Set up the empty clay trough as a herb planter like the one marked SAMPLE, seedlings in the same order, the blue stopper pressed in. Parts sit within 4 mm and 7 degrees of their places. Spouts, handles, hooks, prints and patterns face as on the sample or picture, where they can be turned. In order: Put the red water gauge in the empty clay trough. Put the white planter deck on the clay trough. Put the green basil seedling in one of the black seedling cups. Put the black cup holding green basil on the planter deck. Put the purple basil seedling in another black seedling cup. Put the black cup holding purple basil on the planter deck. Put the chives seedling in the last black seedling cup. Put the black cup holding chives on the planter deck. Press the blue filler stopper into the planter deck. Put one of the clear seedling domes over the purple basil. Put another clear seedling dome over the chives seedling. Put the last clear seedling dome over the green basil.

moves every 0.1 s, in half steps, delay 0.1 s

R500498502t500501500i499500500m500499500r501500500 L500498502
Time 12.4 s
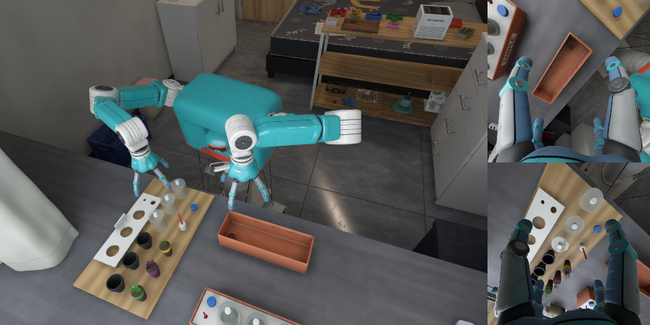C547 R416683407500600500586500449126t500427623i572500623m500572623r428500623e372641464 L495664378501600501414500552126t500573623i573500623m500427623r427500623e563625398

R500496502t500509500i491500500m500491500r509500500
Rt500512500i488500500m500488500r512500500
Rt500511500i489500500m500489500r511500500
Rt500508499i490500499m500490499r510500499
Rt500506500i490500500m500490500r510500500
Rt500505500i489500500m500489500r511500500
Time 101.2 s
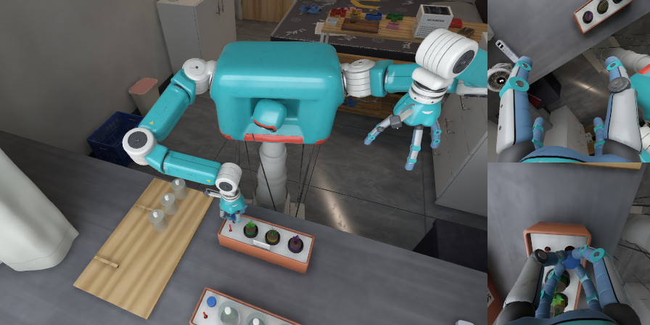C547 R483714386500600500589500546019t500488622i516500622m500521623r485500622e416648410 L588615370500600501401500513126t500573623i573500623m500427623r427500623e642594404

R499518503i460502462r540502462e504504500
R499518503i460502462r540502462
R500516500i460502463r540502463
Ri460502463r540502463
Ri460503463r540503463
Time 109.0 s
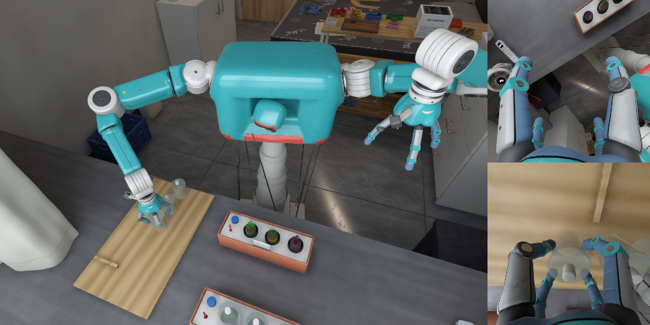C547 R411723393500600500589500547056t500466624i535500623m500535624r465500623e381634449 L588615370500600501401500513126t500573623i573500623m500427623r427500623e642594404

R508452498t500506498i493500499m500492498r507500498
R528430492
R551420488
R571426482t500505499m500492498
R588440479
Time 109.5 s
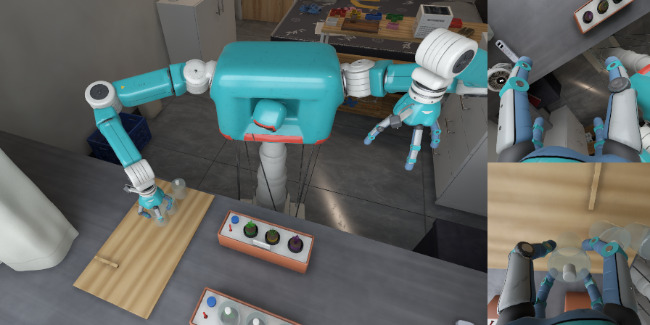C547 R419708391500600500589500547055t500467623i535500623m500535623r466500623e382629446 L588615370500600501401500513126t500573623i573500623m500427623r427500623e642594404

R598454476
R603464472e536504429
R605472473
R606476475
R604478474
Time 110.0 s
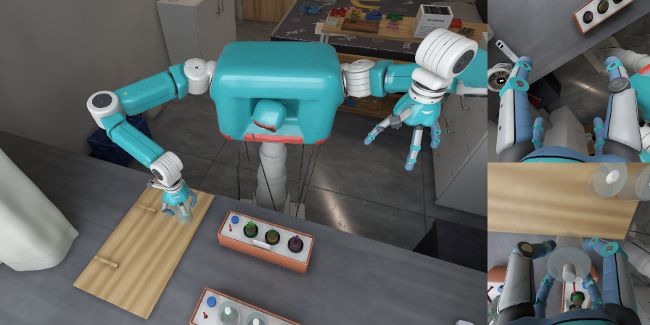C547 R447698384500600500589500547055t500466623i535500623m500535623r466500623e393631427 L588615370500600501401500513126t500573623i573500623m500427623r427500623e642594404

R604480474
R605480473
R605478473
R606476475
R606478475e590496445
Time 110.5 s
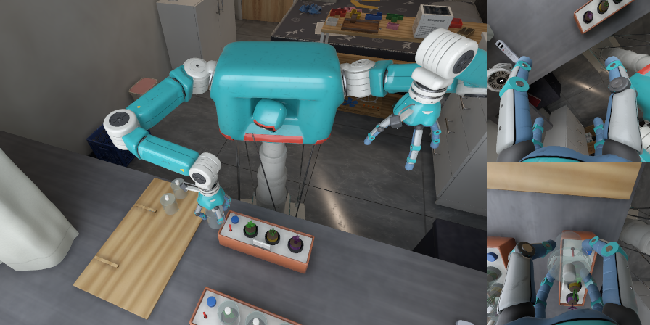C547 R475692376500600500589500546055t500466623i535500623m500535623r466500623e414633408 L588615370500600501401500513126t500573623i573500623m500427623r427500623e642594404

R605478476e595492452
R604478474e594490459
R604478474
R605480476
R605478473
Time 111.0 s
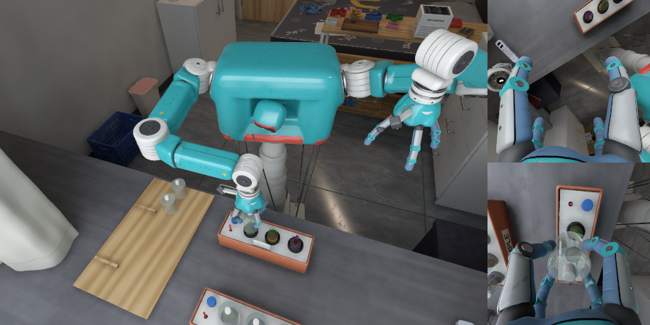C547 R504687369500600501589500546055t500466623i535500623m500535623r466500623e441631397 L588615370500600501401500513126t500573623i573500623m500427623r427500623e642595404

R604484474
R604492474
R596504477497500499500
R569518483
R541526491
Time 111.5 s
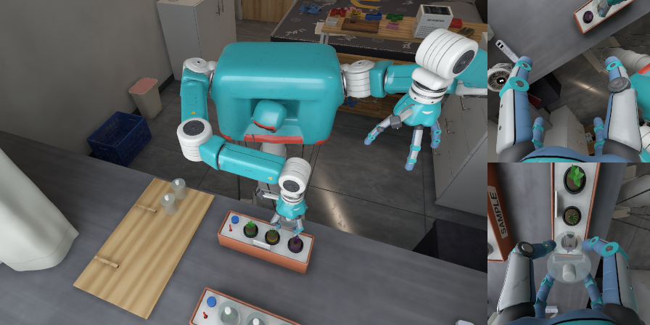C547 R532686362500600500588500547055t500466623i535500623m500535623r466500623e470631398 L588615370500600501401500513126t500573623i573500623m500427623r427500623e642595404

R518522496
R504514500
R500506500
R498502501
hold
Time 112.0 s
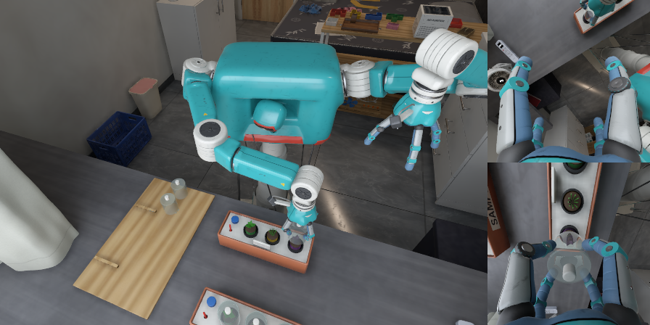C547 R535691361500600500588500547055t500466623i535500623m500535623r466500623e473633398 L588615370500600501401500513126t500573623i573500623m500427623r427500623e642595404

hold
hold
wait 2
R502502503
R503508505
R502520503
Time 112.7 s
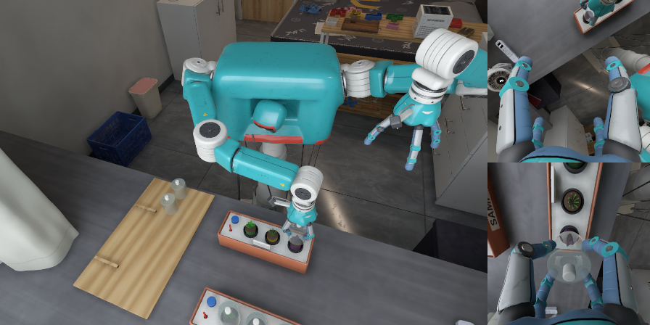C547 R536693361500600500589500547055t500466623i535500623m500535623r466500623e473634399 L588615370500600501401500513126t500573623i573500623m500427623r427500623e642595404

R499530503
R499538503e505516504
R501540502
R501534502
R502526503
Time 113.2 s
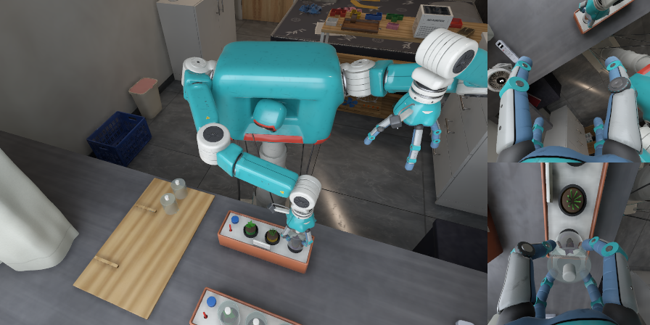C547 R536703361500600500589500546055t500466623i535500623m500535623r466500623e475639400 L588615370500600501401500513126t500573623i573500623m500427623r427500623e642594404

R499520503
R498516501
R501514502
R501512502
R501506502
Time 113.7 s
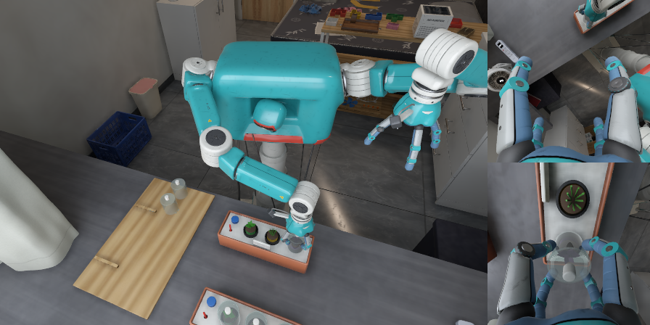C547 R536708362500600500589500547055t500466623i535500623m500535623r466500623e476642401 L588615370500600501401500513126t500573623i573500623m500427623r427500623e642594404

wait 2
R498500501t500504499i495500498m500495499r504500499
Rt500501500i498500500m500498500r501500500
R498500501t500499500i501500500m500501500r499500500
Rt500498500i502500500m500502500r498500500
Rt500496500i504500500m500503500r497500500
R500494500t500495500i505500500m500504500r496500500
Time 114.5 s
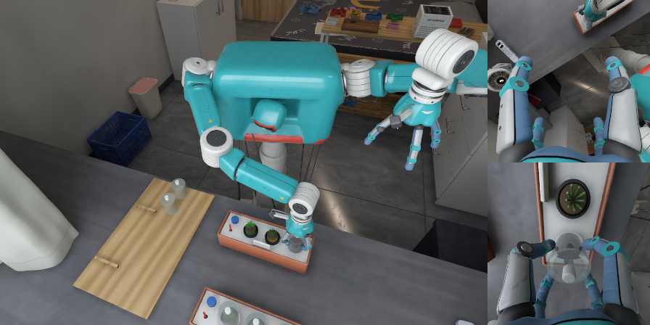C547 R536709361500600500589500546059t500464623i536500623m500537623r464500623e476643401 L588615370500600501401500513126t500573623i573500623m500427623r427500623e642594404

R500474500t500490500i509500500m500509500r491500500
R493456504
R465456516i506500500
R434464531
R414478539r498500500e393488486
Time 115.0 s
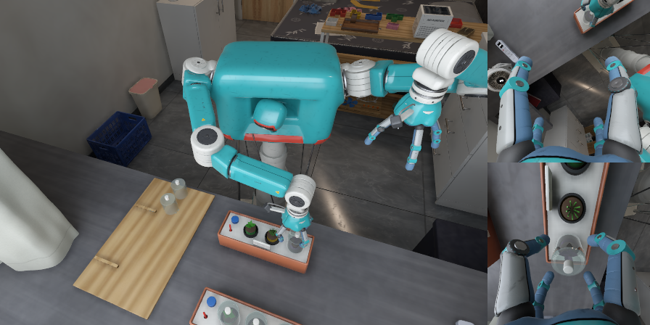C547 R528700364500600499589500546077t500455623i545500623m500545623r455500623e464639398 L588615370500600501401500513126t500573623i573500623m500427623r427500623e642594404

R407492543e387490496
R405502544
R405506544503500501500
R407506543
R407508543
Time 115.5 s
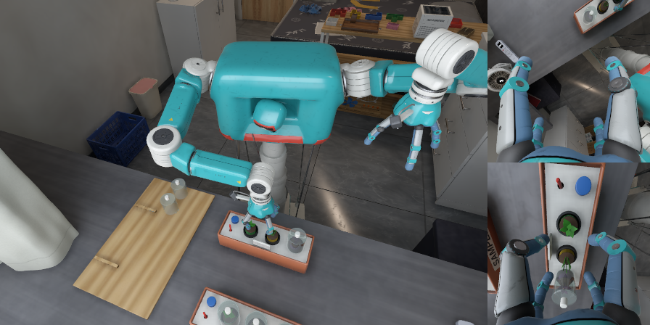C547 R502701375500600500589500546078t500454623i545500623m500545623r454500623e434638400 L588615370500600501401500513126t500573623i573500623m500427623r427500623e642594404

R407508543
R407508543
R406508541
R406508541
R407508543e418482557
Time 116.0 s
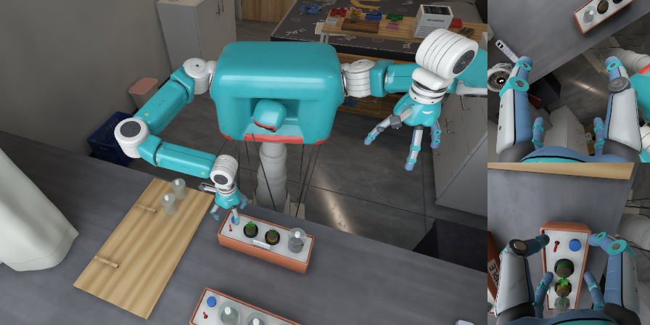C547 R476704387500600500589500546078t500454623i545500623m500545623r454500623e409637412 L588615370500600501401500513126t500573623i573500623m500427623r427500623e642594404

R407508543e422482564
R406506541e426484571
R406506541
R407508543
R406508541
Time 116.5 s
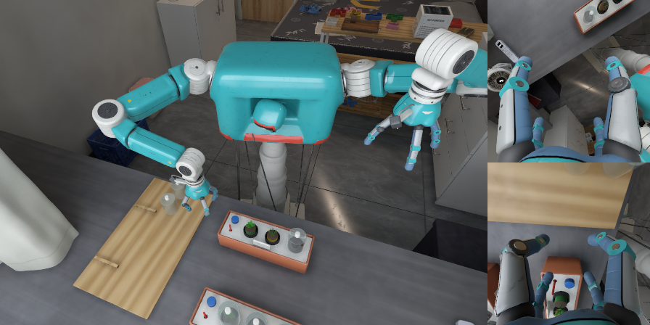C547 R450706398500600500589500546078t500454623i545500623m500545623r454500623e390632432 L588615370500600501401500513126t500573623i573500623m500427623r427500623e642594404

R404508542
R406508541
R410508541
R414508539
R430506531
